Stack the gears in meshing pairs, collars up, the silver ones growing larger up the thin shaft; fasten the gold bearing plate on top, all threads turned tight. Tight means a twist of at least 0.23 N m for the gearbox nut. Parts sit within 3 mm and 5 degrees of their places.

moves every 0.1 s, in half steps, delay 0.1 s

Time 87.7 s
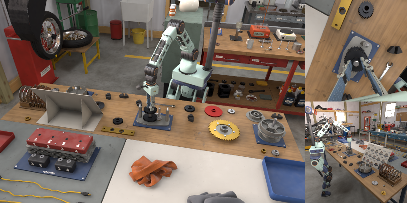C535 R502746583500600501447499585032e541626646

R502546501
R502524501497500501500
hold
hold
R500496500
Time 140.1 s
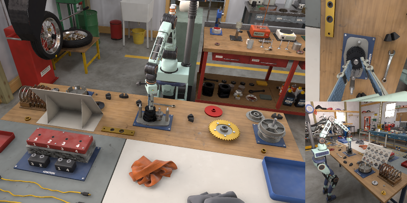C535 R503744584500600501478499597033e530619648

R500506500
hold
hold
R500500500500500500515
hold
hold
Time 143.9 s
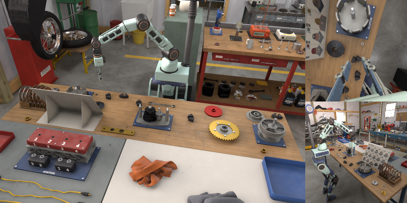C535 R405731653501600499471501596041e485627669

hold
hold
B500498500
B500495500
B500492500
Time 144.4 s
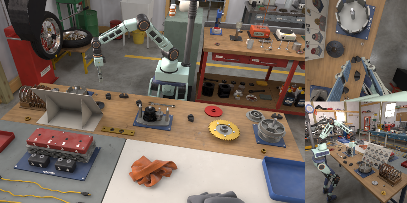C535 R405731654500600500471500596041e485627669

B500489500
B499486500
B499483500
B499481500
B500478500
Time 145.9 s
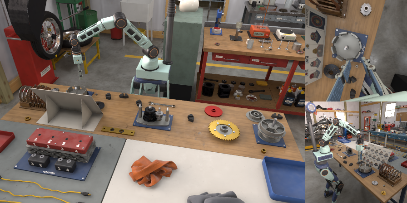C535 R364731662500600500471500596041e446627677

B499461500
B499461500
B499461500
B499461500
B499462500
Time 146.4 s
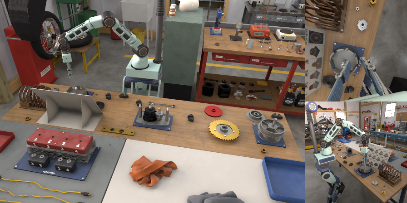C535 R343731666500600500471500596041e425627681

B499463500
B499464500
B499466500
B499468500
B499470500
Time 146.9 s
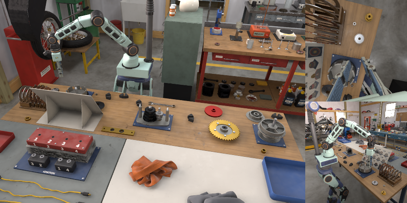C535 R322731670500600500471500596041e402627685

B499471500
B499473500
B499476500
B499479500
B500482500
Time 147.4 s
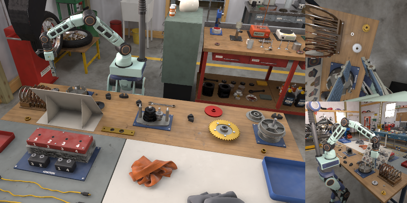C535 R309731672500600500471500596041e391627688

B500484500
B500487500
B500491500
B500494500
hold
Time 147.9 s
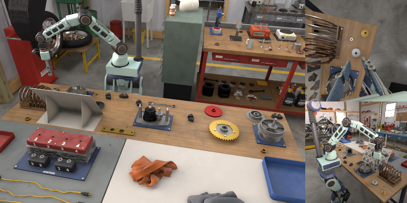C535 R302731674500600500471500596041e383627689

hold
hold
hold
hold
R500516500
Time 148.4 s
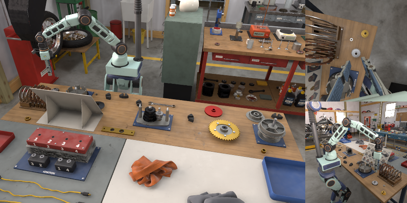C535 R302731674500600500471500596041e382627689

R499534502
R499554502500498500500
R499568502
R500576500
R500574500499498502500
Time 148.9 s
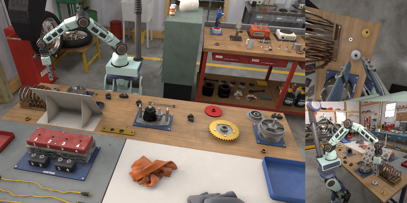C535 R302744674500600500470500595041e379631688

R500558500
R500540500
R500520500
hold
hold
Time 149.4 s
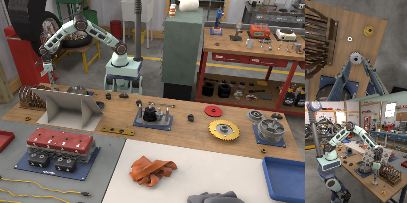C535 R302756674500600500469500595041e374636686

hold
hold
R504518501
R508538498
R508548498
R503546499
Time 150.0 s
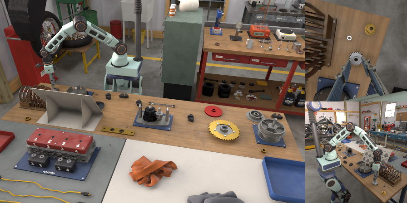C535 R303761674500600500469500595041e373637686

R502536501503500499500
R500524500
R501512498
R500504500
hold
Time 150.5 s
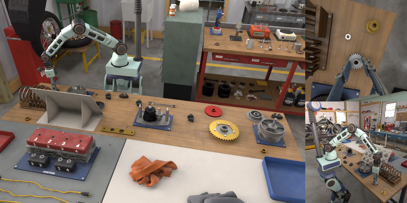C535 R303768674500600501469499595041e371642684

hold
R500500500500500500460
hold
hold
hold
hold
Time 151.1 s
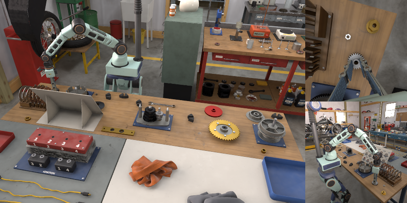C535 R303768674500600501469499595025e371642684

hold
R500496500
R500476500
R500450500499500502500
R506422499
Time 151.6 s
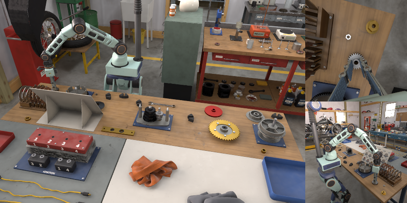C535 R303763674500600501469499595024e373639685

R512402496498500499500
R526396489
R540400483
R560414474500500500500
R573428469
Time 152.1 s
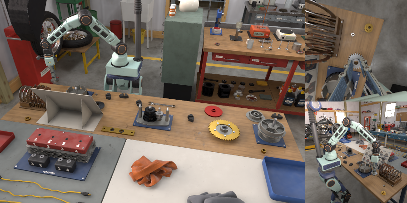C535 R312737670499600500469500595024e388623688

R585446465
R592460462
R598474456
R599484457
R598492456
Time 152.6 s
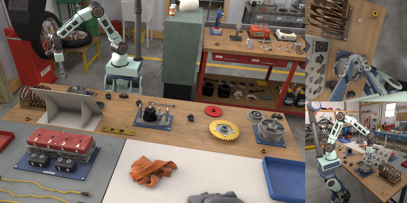C535 R335727660499600500469500595024e404614691

R599496457
R599500457500502500500
R601500458
R599498457
R599498457
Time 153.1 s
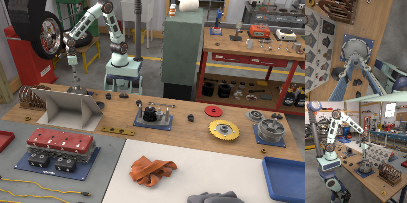C535 R365727647499600500470500595024e421607696

R599498457499500497500
R599498457
R599498457
R600498456
R600500456
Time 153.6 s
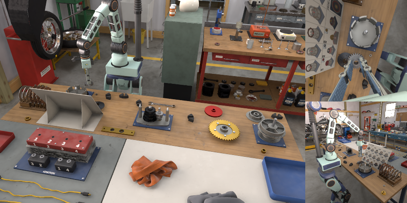C535 R393727635499600500470500595024e428606699

R598500456
R597498458
R598498456500500500500
R599498457
R600498456
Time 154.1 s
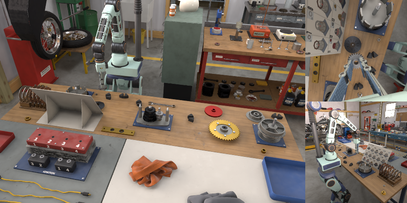C535 R420727623499600500470499595024e433606695

R598498456
R599498457
R599498457498502499500
R598498456
R598498456
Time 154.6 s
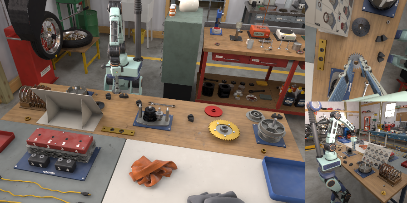C535 R448727611499600500471500596024e439609685

R600498456
R600498456
R599500457
R598500456
R600498456
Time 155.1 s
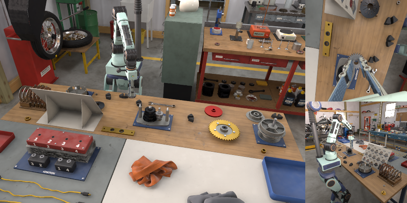C535 R473727601499600500471500596024e447615675

R600498456
R600498456
R599498457
R600500456
R600504456
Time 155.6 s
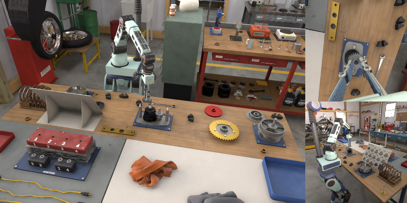C535 R500727589500600501471499596024e459626663

R594510458497500501500
R567520470
R540528483
R515518491
R502504497
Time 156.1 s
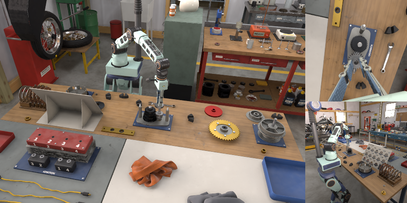C535 R519733581499600500472500596024e473642653

hold
hold
R500498500
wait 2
R501500503
R504502505
R506504506
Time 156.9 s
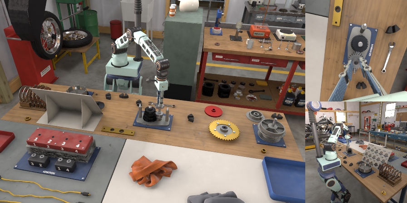C535 R519733581499600499472500596024e473642653

R504506505501500498500
R501510503
R499510502
R500508500
R500508500
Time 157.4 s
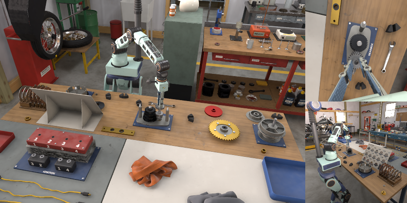C535 R520735582500600500471500596024e473642653

R500508500
R500506500
R500502500
hold
hold
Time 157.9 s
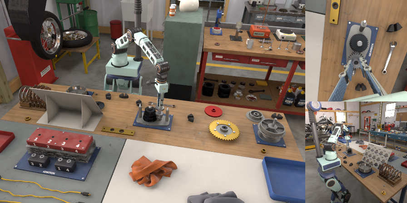C535 R520737582500600500472500596024e473643653

R500510500
R500522500
R500524500
R500516500
R502516501
R502518501
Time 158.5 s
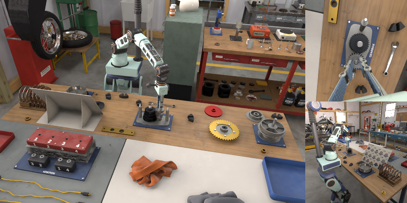C535 R519742582500600500472500596024e474645652

R502512501
hold
hold
R500500500500500500515
hold
